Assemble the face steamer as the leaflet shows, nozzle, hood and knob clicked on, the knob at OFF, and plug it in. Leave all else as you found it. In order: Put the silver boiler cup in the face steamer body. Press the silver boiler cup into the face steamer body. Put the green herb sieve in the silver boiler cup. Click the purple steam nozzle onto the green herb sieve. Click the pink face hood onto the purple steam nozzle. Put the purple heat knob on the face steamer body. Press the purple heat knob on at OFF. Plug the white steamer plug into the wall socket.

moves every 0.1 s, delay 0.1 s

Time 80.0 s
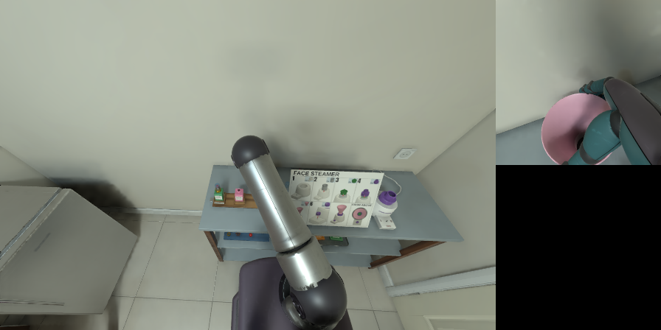C549 R509692413444571543561500579096t515478617i521608623m504599625r487598621l473603603e503581330 E500549

Rt500520506i500488503m500496500l499498501
Rt499520505i499488503m500493500l499498501
Rt498516504i499486504m500492500l499500500
Rt497513503i499484505m500488501r500496501
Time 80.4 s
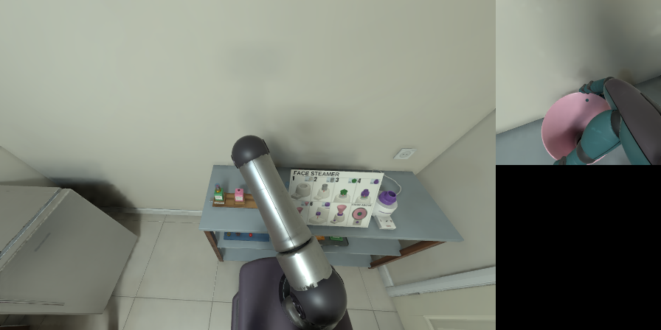C549 R509692413444571543561500579096t517485621i522609623m504602625r487599621l473597606e503581330 E500549

Rt496512502i499483505
Ri499482505
hold
Rt494512502r501497500
hold
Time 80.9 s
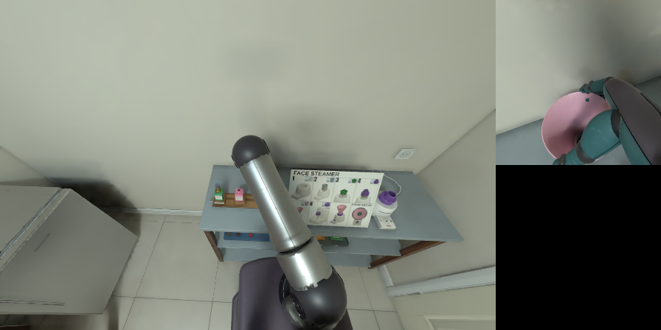C549 R509692414444571543561500579096t517485621i522609623m504602625r487598622l473596606e503581330 E500549

R502497499
R508488499499502500500
R516475500497504500500t495513502m501490500
R526459501495507499500
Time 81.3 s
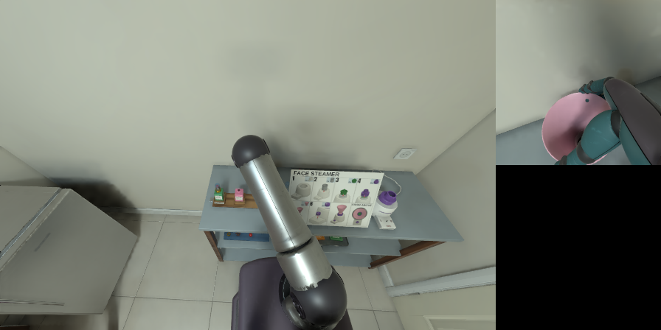C549 R510691413444571543561500579096t514483621i522608623m504601626r487598622l472596606e504580330 E500549

R535448500494508499500t498512502
R543443499494510499500
R550443498494510499500
R555445498494510499500
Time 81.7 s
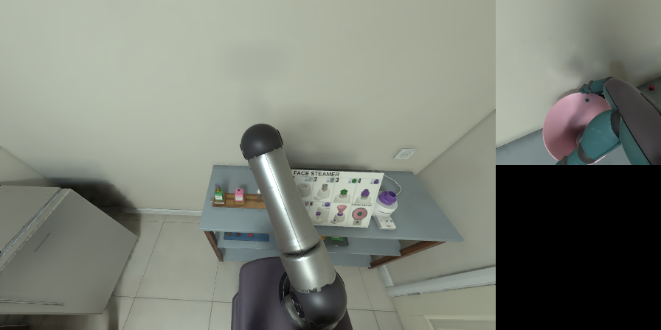C549 R519678414449574543568504573096t514484621i522608623m504601625r487598621l472597606e511566325 E500549

R559449498495510499500
R563454499496509499500t499511502i498484504m501489500
R565458499497509499500
R568462499498508499500
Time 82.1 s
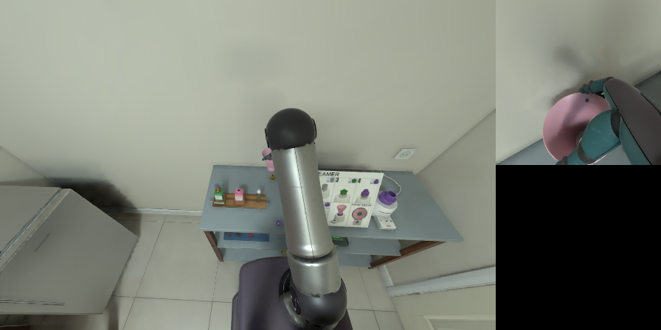C549 R537662414454577544575507565096t514484621i522608623m504601625r487598621l472597606e525553318 E500549

R570465498499508499500
R571468496500507499500
R572471494501507499500t499510502i497483504
R572473492501507499500
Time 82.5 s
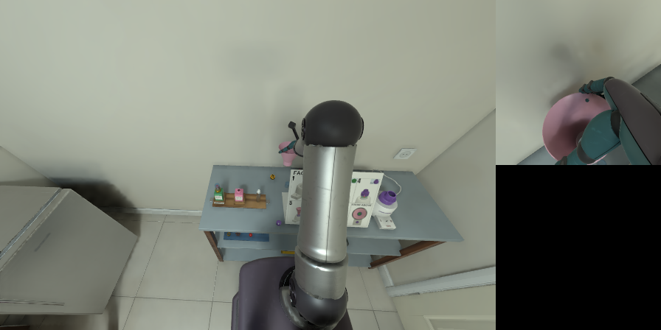C549 R558651414459578547581508558096t515484621i522608623m504601625r487598621l472597606e541547312 E500549

R573475490501507499500
R573477489502507499500
R573479487502506499500
R573480485503506499500
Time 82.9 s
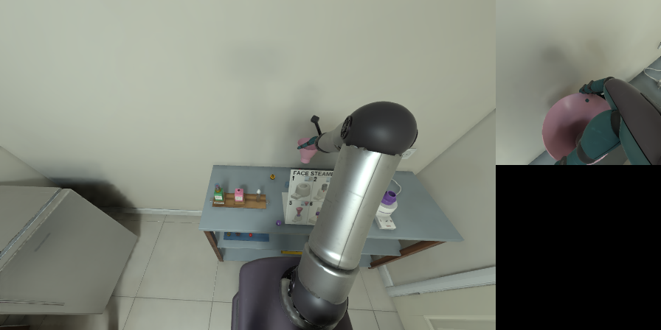C549 R584642411464578551586506551096t516483621i521608623m504601625r487597622l472597606e561544304 E500549

R573481483503506499500
R573482482503506499500
R573484481503506499500e550510470
R573485480503506499500e550513469
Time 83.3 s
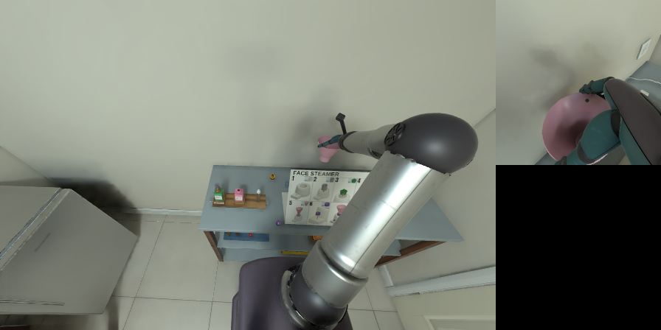C549 R604637408468577555589504546096t516483621i521608623m504601625r487597622l472597606e572545298 E500549

R573486479503506498500e549516468
R573487478503505498500e548519467
R573488476503504498500
R572490474503504498500
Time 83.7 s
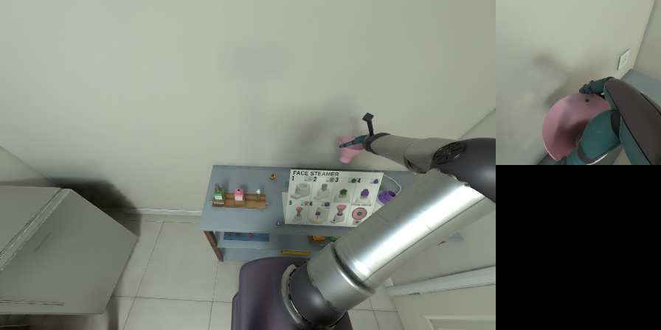C549 R627633402473576559591501541096t516483621i521608623m504601625r487597622l472597606e588549288 E500549

R571492471503503499500
R569496467503503499500
R567500463504502499500
R564506459504501499500
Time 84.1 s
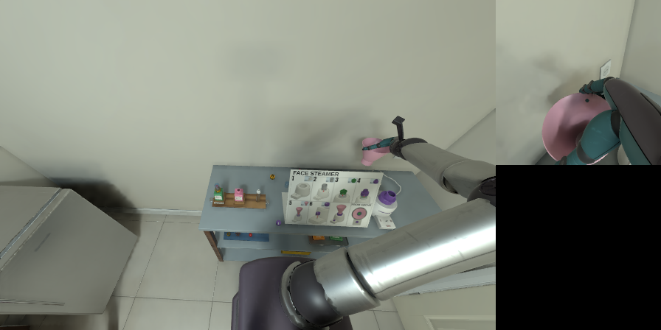C549 R652631393476574562593499537096t516483621i521608623m504601625r487597622l472597606e605561273 E500549

R559514455504500500500
R552524452
R543534451503499501500
R532543453502498502500t497511502i499482505m502490501r500498501e526559455
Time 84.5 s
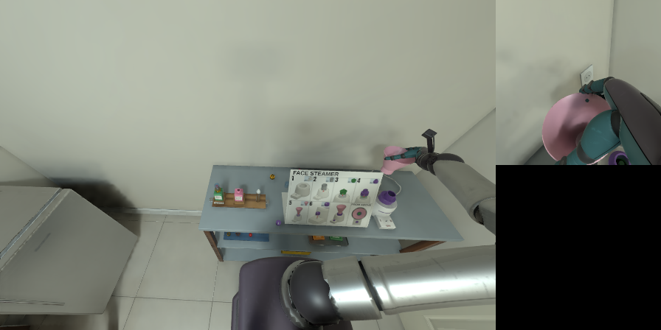C549 R669635381476573565593497537096t516483621i521608623m504601625r487597622l472597606e614572262 E500549

R523547457501497502500
R514542465501497502500
R508533474
R503520485500499501500
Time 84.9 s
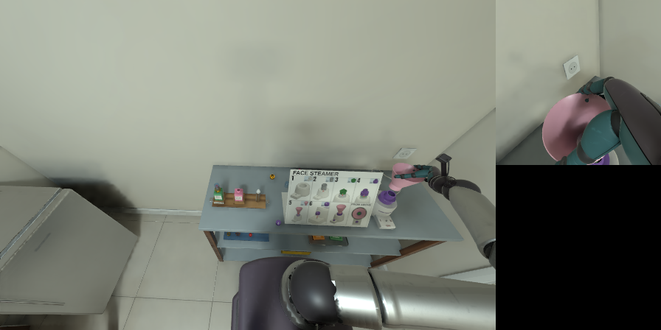C549 R678648368473571565592499539096t515483621i522607624m504601626r487597622l472597606e621589250 E500549

hold
hold
hold
hold
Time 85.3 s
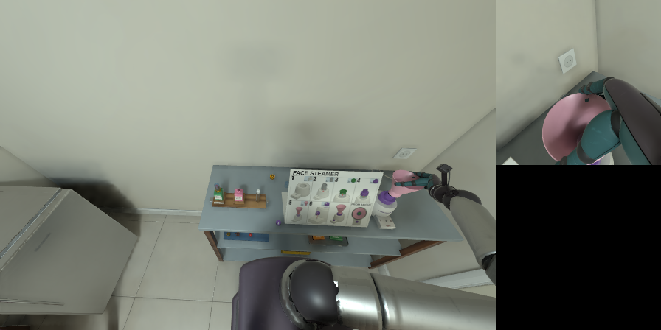C549 R679654364472571565592499540096t515483621i522607624m504601626r487597622l472597606e622594246 E500549

hold
hold
hold
R497499500
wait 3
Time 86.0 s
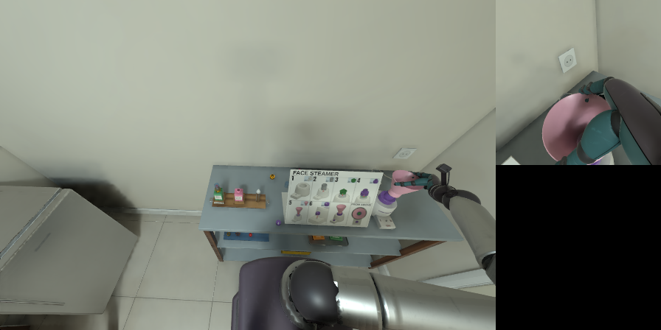C549 R678654364472571565592500540096t515483621i522607624m504601626r487597622l472597606e622594246 E500549

hold
R499500499502500501500
R500501499503500502500t499511502i497482504
R500503499504500503500
R500504500504500502500
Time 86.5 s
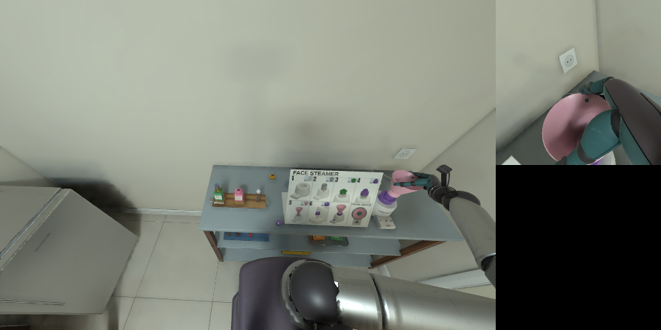C549 R679654364471569566592500540096t515483621i522607624m504601626r487597622l472597606e623595246 E500549

R500509500503500502500
R499512500
R499510500
hold
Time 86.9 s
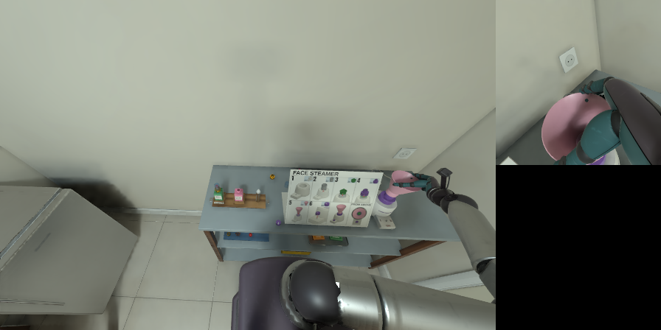C549 R679656364470566568592500540096t518483621i522608623m505601626r487597622l472597606e624600245 E500549

hold
Rt494511502r501499500
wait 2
R499503499
R499500499t492511502
R499498499
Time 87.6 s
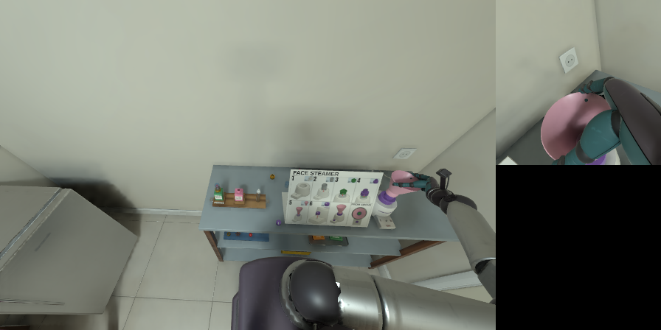C549 R679656365470566569592500540096t519483621i523608623m505600626r488597622l472597606e624601245 E500549

R499496499
R499496499
hold
hold
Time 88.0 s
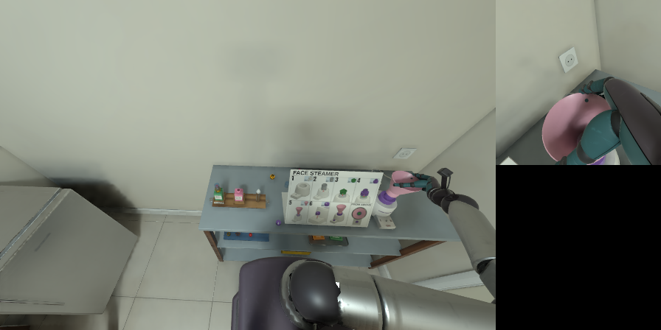C549 R679656364469567568592501540096t515483620i522607624m505601626r488597622l472597606e623600245 E500549

hold
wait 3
R498498501t499511502i498483504r501497500
R498499501
R498500501
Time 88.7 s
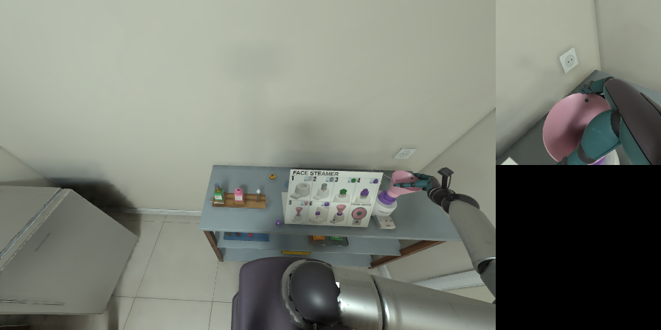C549 R679655364470567568592501540096t514483620i522607624m504601626r488597622l472597606e623599245 E500549

R498503500
R498504500
R499505499
R499506499
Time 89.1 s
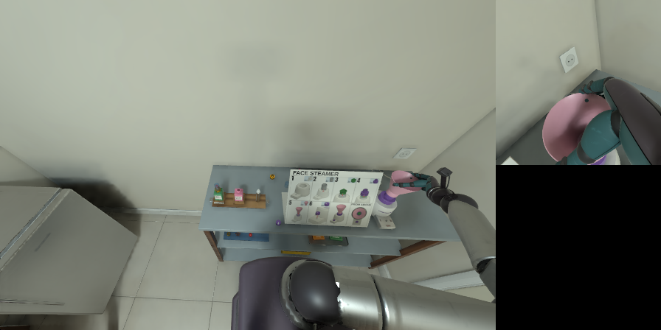C549 R678656364470567568592501540096t515483620i522607624m505601626r488597622l472597606e623599245 E500549

hold
Rt499511502i497483504r500497501
hold
hold
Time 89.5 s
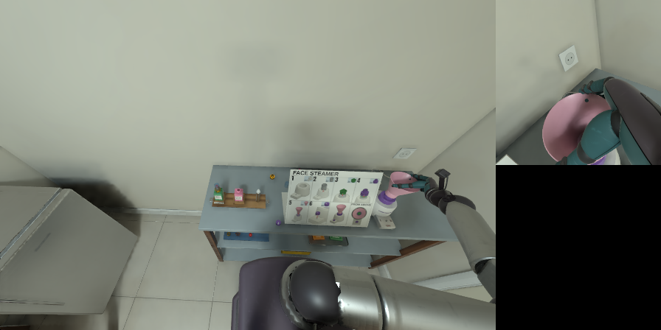C549 R678658364469567568592501540096t515483620i522607624m505601626r488597622l472597606e624600245 E500549

R499506500t499511502r500498500
R499512500
R499517500
R499518500
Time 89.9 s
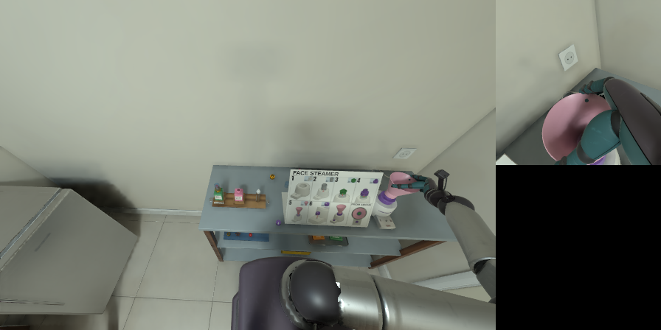C549 R679660364470567568592501540096t516483620i521607623m504601626r487597622l472597606e624602245 E500549

R499517499
R498516499
R498515500
hold
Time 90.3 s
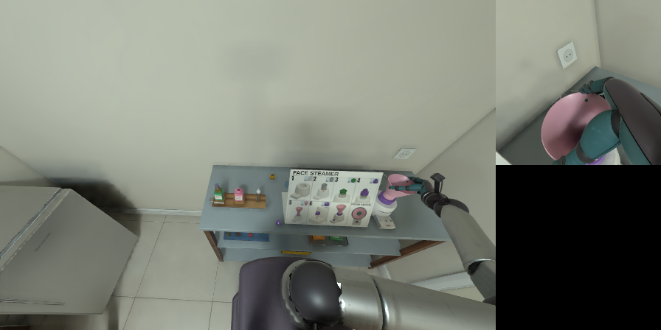C549 R679663365470566569592500540096t519483621i522608623m505600626r487596622l472597606e625605246 E500549

R497507501t495517504i498487504m498493500
R497502502
R497498502
R498495502
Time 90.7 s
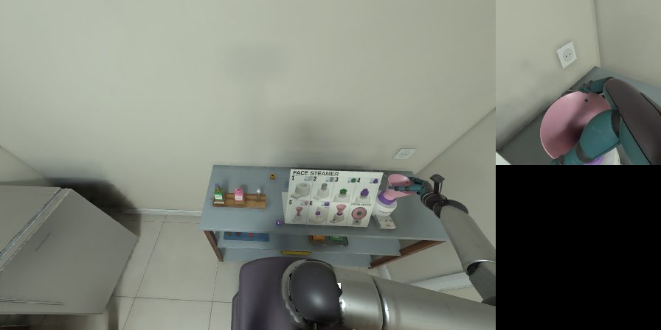C549 R679663364470566569592500540096t520484621i524609623m504600626r487596622l472597606e625604245 E500549

hold
R498496501500500500500t498516503m501492500
R498497501
Rt501516503
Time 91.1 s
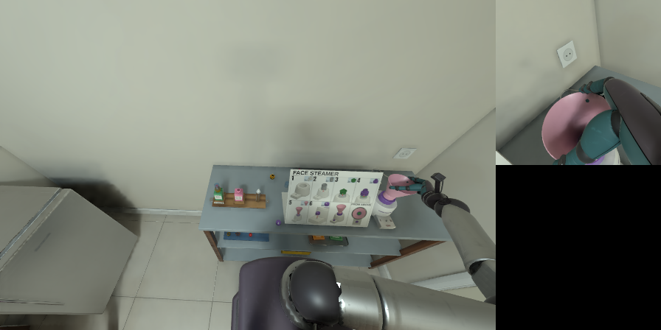C549 R679662364469566568592501540096t518484621i522609623m503601625r487597622l472597606e624603245 E500549

hold
hold
R499499500
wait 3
Rt501513502i498486504m502492500r500498500
Rt500506501i499494502m501496500r500499500l500501500
R499498501t500499500i500501500m500501500r500501500
R499497501t500497498i500502498m500502500r500503500l500502499
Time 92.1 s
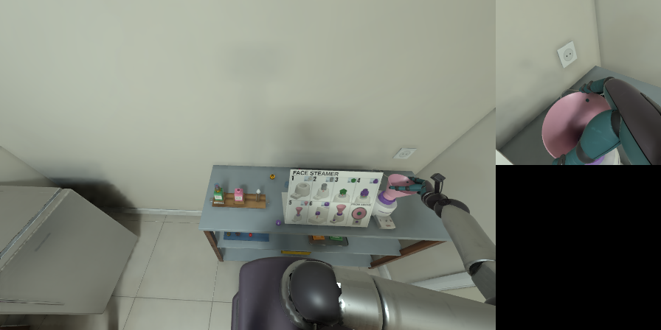C549 R678663364470566568591500540096t519485621i522610623m503602625r486598622l472597606e624604245 E500549

Rt500495497i500504497m500504500r500504500l500504498
R499498501t498492495i500512491m500518491r500521492l500516489
Rt498485490i499513491m501517490r501523489l499519486
Rt495491494i499509493m501515490
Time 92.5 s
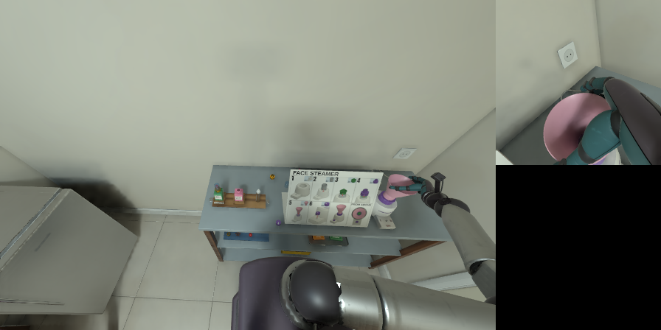C549 R678662364470566568592501540096t518479618i522615619m503608624r486605621l472603603e624603245 E500549

Rt499496497i499503498r501508494
Rt499499499l499504496
Rr500501499l499504496
hold
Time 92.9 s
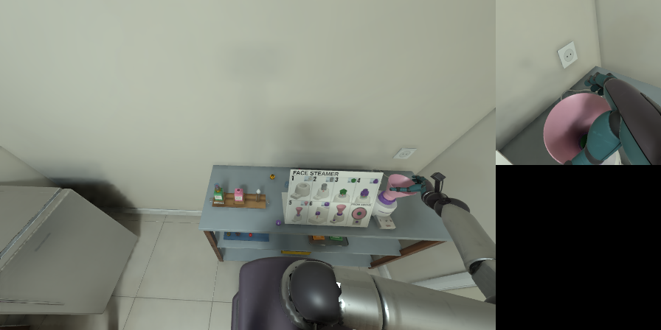C549 R679662365470566568592501540096t515470612i521623613m504623614r487623611l472616593e624603245 E500549

hold
Rl500502498
R499500499
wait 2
R500495497
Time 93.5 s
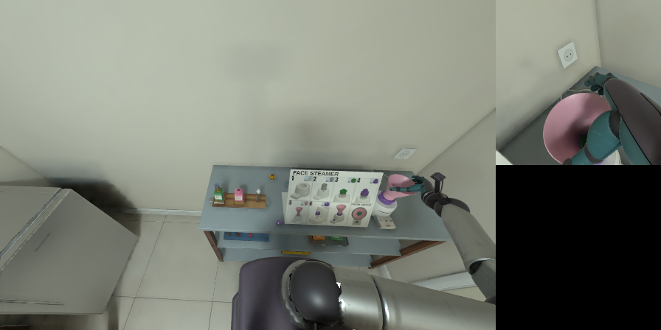C549 R679662364470566568592501540096t515470612i521623613m504623614r487624610l471620590e624603245 E500549

R502488494
R504477488
R506468483
R506465482
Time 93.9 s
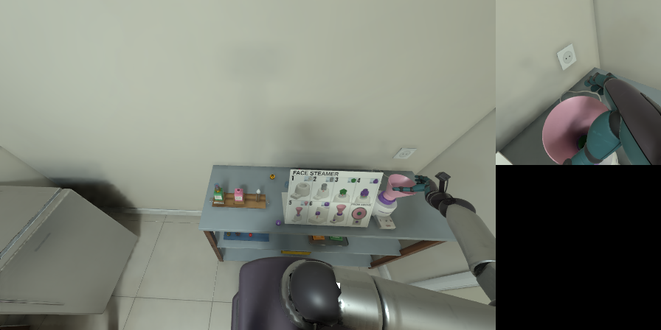C549 R680657362470566568592501540096t515470612i521623613m504623614r487624610l471620590e623601243 E500549

R505468484
R504477489
hold
hold
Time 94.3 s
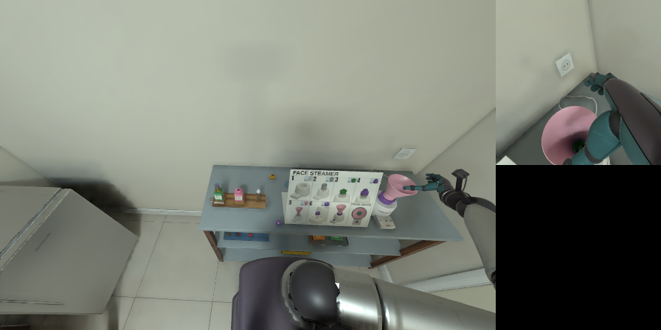C549 R682649358470566568592501540096t515470612i521623613m504623614r487624610l471620590e622597240 E500549

hold
R499499499
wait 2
Rt500501501i499498501m500497501
Rt500505504i497494505m500478504r500487505l500497503
Rt501510507i496488508m501439492r500449503l501475514
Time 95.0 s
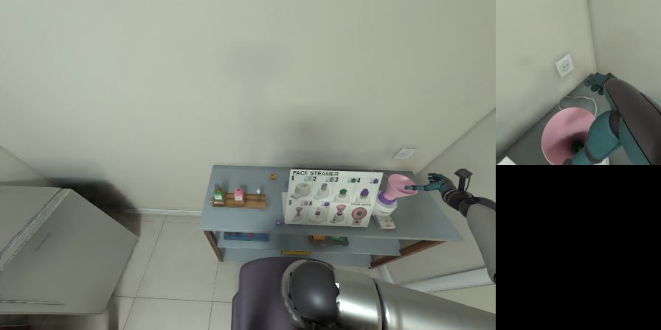C549 R682648357470566568592501540096t515471613i521623613m504623614r487624610l471620590e622597240 E500549

Rt498514509i495485509m502429470r502422476l505436508
Rt501513507i497488506m502447461r502434458l508424478
Rt502508504r503467455l506446458
Rt501503501
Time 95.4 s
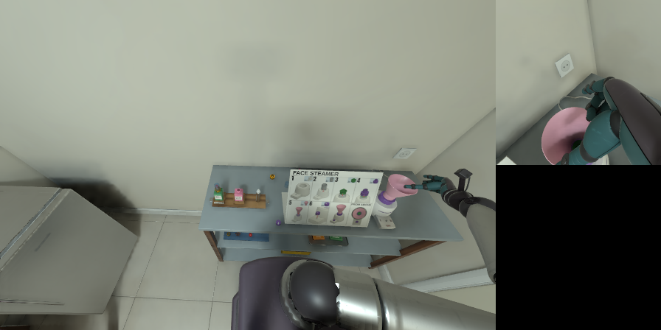C549 R682649357470566568592501540077t515486622i516607623m506547585r489543584l477546589e622597240 E500549

Rm500498493r501499490l500499482
Rt499501500r500499497l500501494
Rr500500498
hold
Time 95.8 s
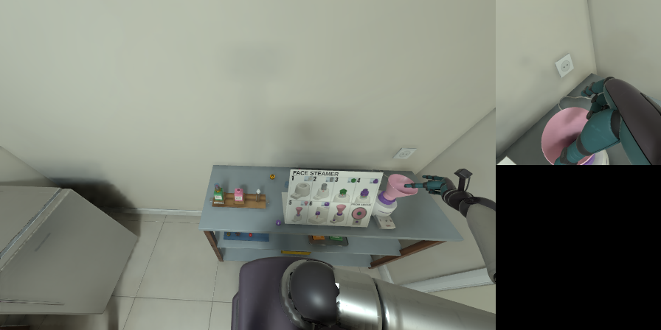C549 R682649357470566568592501540073t515487623i516606623m506544575r490540567l478539561e622597240 E500549

Rr500500499l501500499
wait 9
R491494509501502500500t500512502i500485502
R483488518501504501500t500515502i500481502
R470482531502506501500t500514501
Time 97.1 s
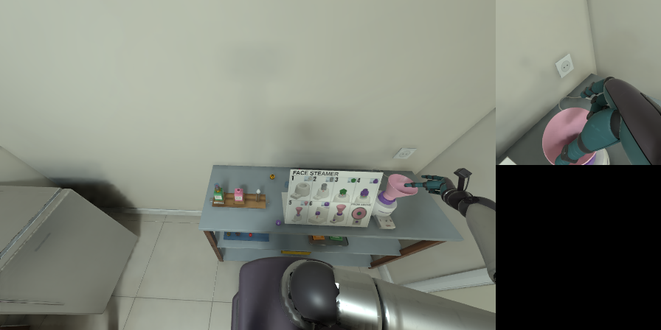C549 R681648359470566569592501539063t515493624i515598625m506544574r490540566l479539560e622596240 E500549

R460478539503508502500i500488500
R450477543505508502500i500488500
R444477543506509502500t500502498i500488500
R439479540507509502500t500509500i500495500
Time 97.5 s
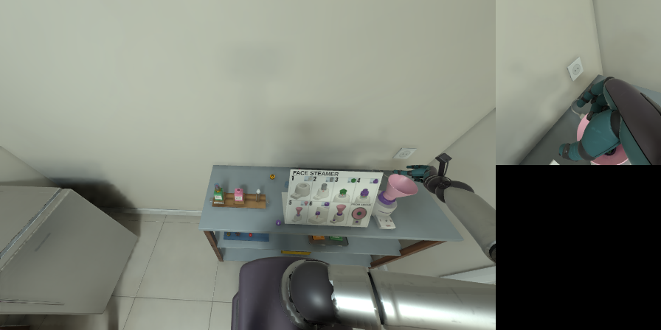C549 R669641371474563573595501532043t515504625i516580625m506544574r490540566l479539560e618580249 E500549

R436481536508510502500t500512500i500497500
R433483531509511502500t500511500
R431484526509512502500t500499500i500497500
R429486519508514502500t500505499i500490498m500500498r500500499l500500499
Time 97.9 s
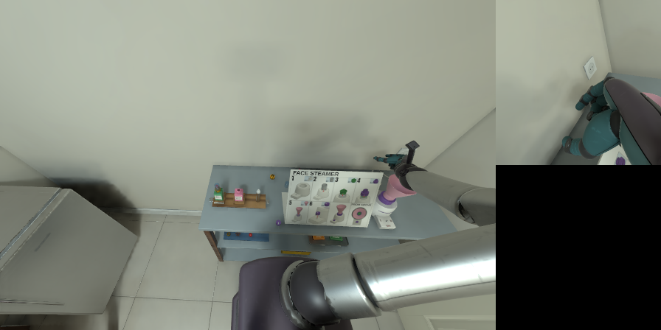C549 R649636383481556581597501522029t515516625i516576626m506544574r490540566l479539560e604558268 E500549

R427489512507515502500t500501500i500498500m501500500r500501500l500501500
R425493501505516502500t500511499i500492499m500500498r500500499l500500499
R424498492503517503500t499502500i499505501m500500501r500500501l500500501
R426504481501517503500t500501500
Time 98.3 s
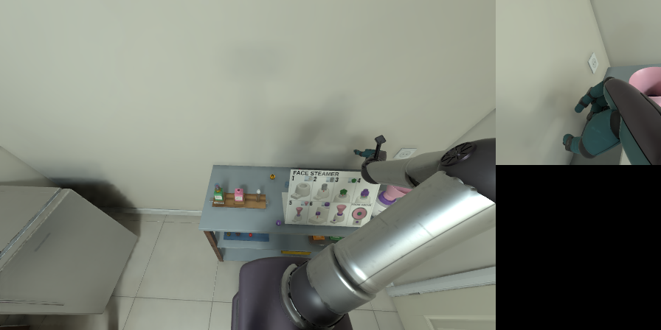C549 R627632387493549587600503507021t515520624i516569625m506544573r490540565l479539559e582544284 E500549

R428509472499517503500
R432515465498517502500
R435520460496516502500
R439526457495515503500
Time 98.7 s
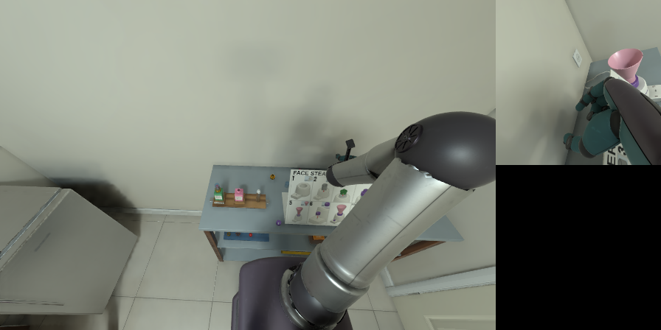C549 R603636378510549587599506486025t515519624i515575626m506543574r490540566l478539560e562537289 E500549

R442529455494515503500
R445533456493514503500
R446536458493514503500
R446540460492513504500
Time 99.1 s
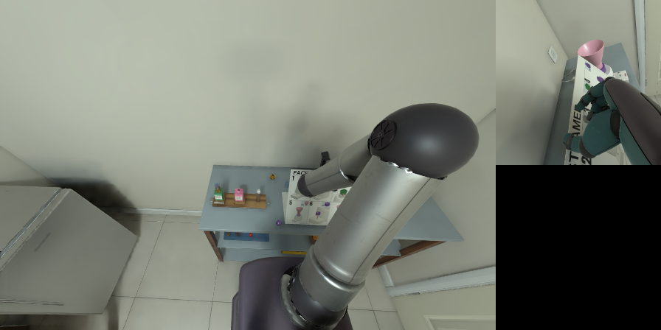C549 R588644365520554582596507471025t515519624i515575626m506543574r490540566l478539560e557537292 E500549

R447543463492513504500
R447545466491512504500
R447548469491512504500
R447550471490512504500
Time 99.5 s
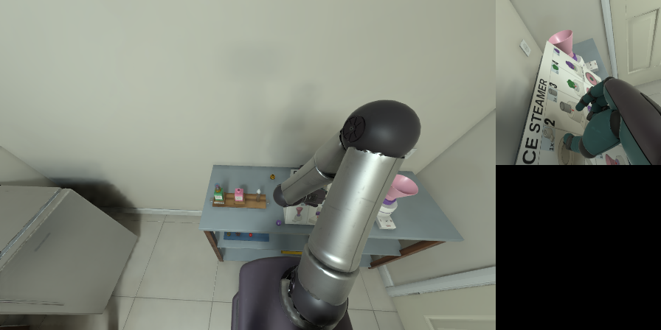C549 R572657354530561574590508457025t515519624i515575626m506543574r490540566l478539560e553542304 E500549

R448553474490512504500
R449554476490512504500e479552556
R451556478491512504500
R454558480491512503500
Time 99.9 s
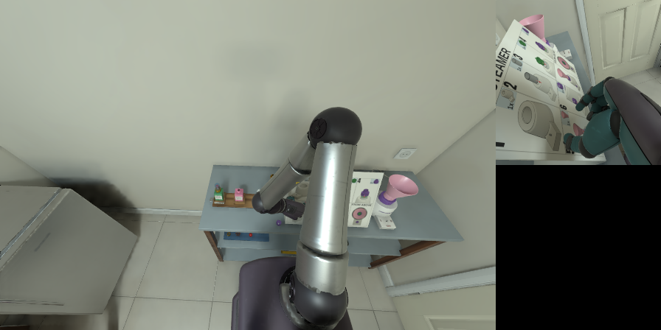C549 R556673345537569563583506445025t515519624i515575626m506543574r490540566l478539560e547556322 E500549

R457559481492513503500
R461560482492513502500
R465557484493513502500
R472549486494511501500
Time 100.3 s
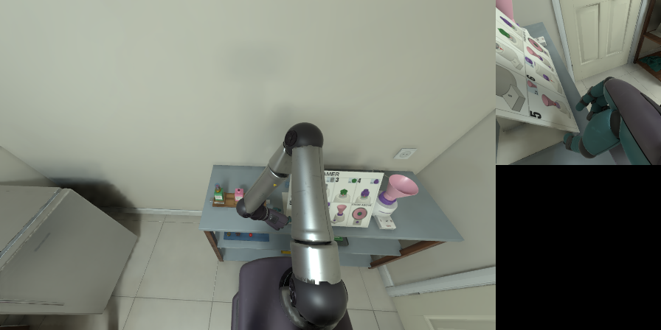C549 R543692339543575551574503433025t515519624i515575626m506543574r490540566l478539560e539575336 E500549

R480538489496508501500
R488523493497505501500
R495511496
hold
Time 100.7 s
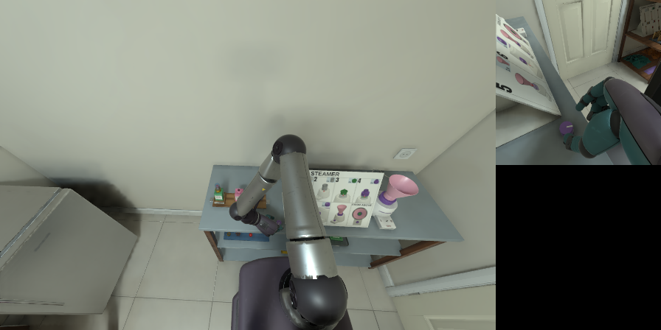C549 R537704336547577543568500427025t515519624i515575626m506543574r490540566l478539560e533589342 E500549

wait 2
R501500499
hold
R502500499
R503500499
hold
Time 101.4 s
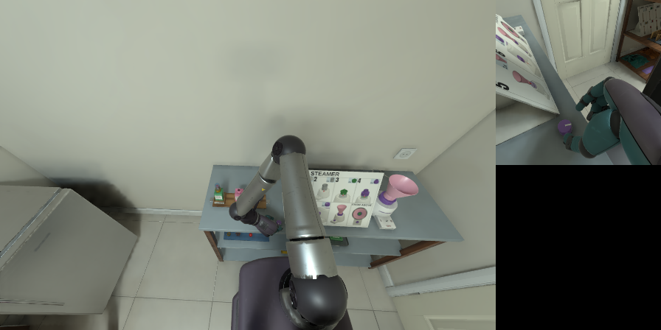C549 R537704335546578542568500427025t515519624i515575626m506543574r490540566l478539560e533590343 E500549

hold
hold
R504506501
R507513504t500501500i500498500
R510519507i500499500
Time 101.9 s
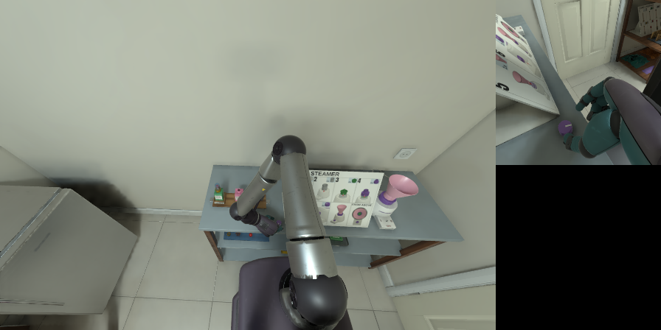C549 R537705336546578542568500427025t515519624i515575626m506543574r490540566l478539560e533590343 E500549

R511521508i500499500
R510520507
R508517506
R506511504
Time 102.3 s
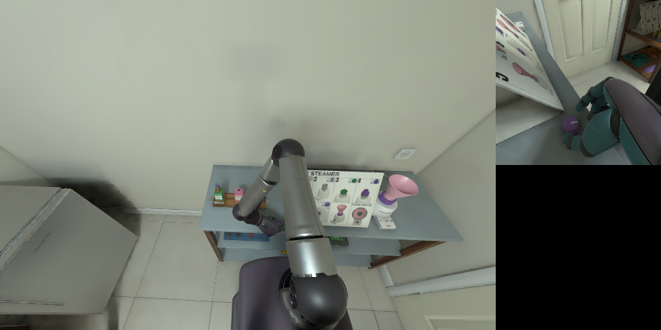C549 R540711338547578542568499426023t515520624i515574626m506543574r490540566l478539560e533595344 E500549

hold
R502502500
Rt500504500i500494500
hold
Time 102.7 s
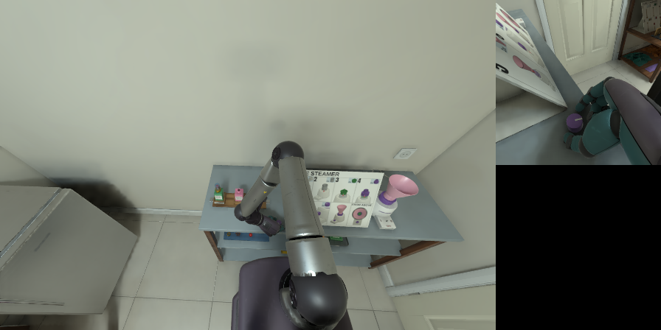C549 R541714339546578542568500427023t515520624i515574626m506543574r490540566l478539560e534598345 E500549

Rt500504500i500494500
Rt500504500i500494500
Rt500504500i500494500
Ri500494500
